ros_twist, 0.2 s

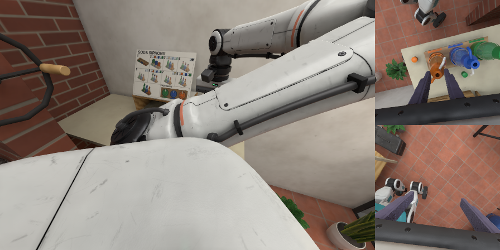R 264 -352 298, 0 0 -100, 0 -100 0, 128. L 257 463 236, 0 0 -100, -82 58 0, 36. Base. Head 79 38. Camera 86 85 532, 15 77 -62, 98 -19 0

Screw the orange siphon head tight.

right_twist: {linear: {x: 0.000, y: 0.000, z: 0.000}, angular: {x: 0.00, y: 0.00, z: 0.00}}
right_gripper: {position: 0.128}
left_twist: {linear: {x: 0.000, y: 0.001, z: 0.002}, angular: {x: 0.00, y: 0.00, z: 1.98}}
left_gripper: {position: 0.036}
cmd_vel: {linear: {x: 0.000, y: 0.000}, angular: {z: 0.00}}
head: {pan: 0.00, tilt: 0.00}
